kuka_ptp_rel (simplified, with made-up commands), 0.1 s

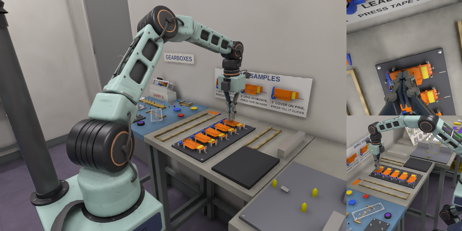R joints -25 47 -30 71 23 66 -5, 640 86 41, 4 0 -100, 0 -100 0, 0. Torso joints 209. Base. Camera -116 -423 423, 59 71 -38, 75 -66 -7

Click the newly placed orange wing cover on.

PTP_REL {A1 0.02, A2 0.11, A3 0.07, A4 0.20, A5 0.05, A6 -0.30, A7 -0.07}
GRIP(0.1)
